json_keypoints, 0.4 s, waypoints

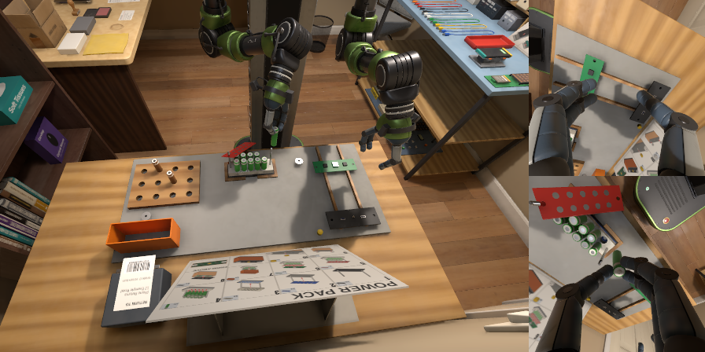R 397 -88 167, 12 1 -99, -80 60 -9, 9, tips 0 -13 145, 12 13 146, -12 14 147. L 517 189 152, 0 0 -100, 96 29 0, 55, tips 0 37 145, 12 -36 146, -12 -35 147. Base. Camera 900 -199 688, -54 9 -84, 12 99 3
{"right": {"points": [382.8, -89.2, 285.7, 408.6, -97.3, 167.8, 385.3, -79.7, 165.2], "thumb": [0.0, -12.9, 145.3], "index": [11.5, 12.8, 146.0], "middle": [-11.5, 14.1, 147.3]}, "left": {"points": [517.1, 189.5, 272.0, 552.8, 200.0, 151.8, 480.7, 178.0, 152.2], "thumb": [0.0, 36.9, 145.3], "index": [11.5, -35.7, 146.3], "middle": [-11.5, -35.5, 146.5]}, "base": [0.0, 0.0, 0.000]}

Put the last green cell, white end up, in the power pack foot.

{"right": {"points": [387.3, -125.8, 238.1, 417.9, -132.4, 121.8, 402.2, -120.3, 118.7], "thumb": [0.0, -8.2, 143.4], "index": [11.5, 10.3, 145.0], "middle": [-11.5, 8.1, 144.3]}, "left": {"points": [516.7, 188.8, 272.3, 552.7, 199.4, 152.2, 480.1, 177.3, 152.4], "thumb": [0.0, 37.2, 145.3], "index": [11.5, -36.0, 146.3], "middle": [-11.5, -35.8, 146.6]}, "base": [0.2, -0.2, 0.000]}
